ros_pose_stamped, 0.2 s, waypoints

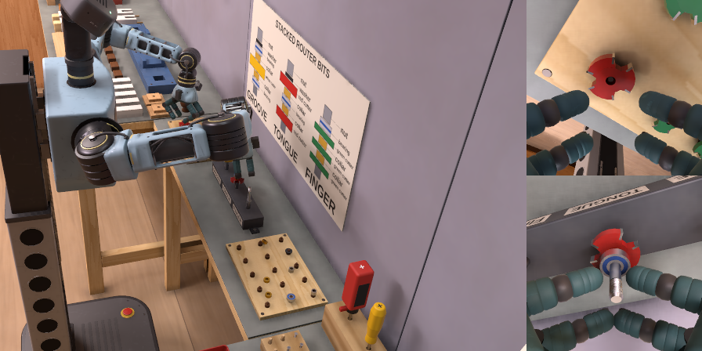R 482 -32 81, 20 -3 -98, 22 97 2, 15, tips 19 -15 108, 19 16 109, -19 7 108, -19 -8 108. L 381 370 42, -13 -12 -98, 67 -74 0, 32, tips 19 24 109, 19 -25 109, -19 -24 109, -19 24 109. Base. Camera 6 -1347 1044, 31 76 -57, 94 -32 9
right_pose: {position: {x: 0.4819, y: -0.0323, z: 0.0811}, orientation: {x: 0.112, y: 0.988, z: -0.003, w: 0.103}}
right_gripper: {position: 0.0145}
right_thumb: {thumb_x: 0.0186, thumb_y: -0.0150, thumb_z: 0.1083}
right_index: {index_x: 0.0186, index_y: 0.0157, index_z: 0.1093}
right_middle: {middle_x: -0.0186, middle_y: 0.0070, middle_z: 0.1079}
right_ring: {ring_x: -0.0186, ring_y: -0.0078, ring_z: 0.1080}
left_pose: {position: {x: 0.3808, y: 0.3698, z: 0.0415}, orientation: {x: 0.929, y: 0.359, z: -0.081, w: 0.032}}
left_gripper: {position: 0.0325}
left_thumb: {thumb_x: 0.0186, thumb_y: 0.0241, thumb_z: 0.1089}
left_index: {index_x: 0.0186, index_y: -0.0246, index_z: 0.1094}
left_middle: {middle_x: -0.0186, middle_y: -0.0238, middle_z: 0.1091}
left_ring: {ring_x: -0.0186, ring_y: 0.0238, ring_z: 0.1091}
base: {forward: 0.0000, left: 0.0000, turn_left: 0.000}

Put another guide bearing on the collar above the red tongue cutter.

right_pose: {position: {x: 0.4822, y: -0.0321, z: 0.0965}, orientation: {x: 0.112, y: 0.988, z: -0.003, w: 0.102}}
right_gripper: {position: 0.0202}
right_thumb: {thumb_x: 0.0186, thumb_y: -0.0170, thumb_z: 0.1093}
right_index: {index_x: 0.0186, index_y: 0.0177, index_z: 0.1093}
right_middle: {middle_x: -0.0186, middle_y: 0.0170, middle_z: 0.1089}
right_ring: {ring_x: -0.0186, ring_y: -0.0160, ring_z: 0.1081}
left_pose: {position: {x: 0.3810, y: 0.3698, z: 0.0409}, orientation: {x: 0.929, y: 0.359, z: -0.081, w: 0.032}}
left_gripper: {position: 0.0323}
left_thumb: {thumb_x: 0.0186, thumb_y: 0.0242, thumb_z: 0.1088}
left_index: {index_x: 0.0186, index_y: -0.0244, index_z: 0.1093}
left_middle: {middle_x: -0.0186, middle_y: -0.0240, middle_z: 0.1092}
left_ring: {ring_x: -0.0186, ring_y: 0.0240, ring_z: 0.1092}
base: {forward: 0.0001, left: 0.0000, turn_left: 0.000}
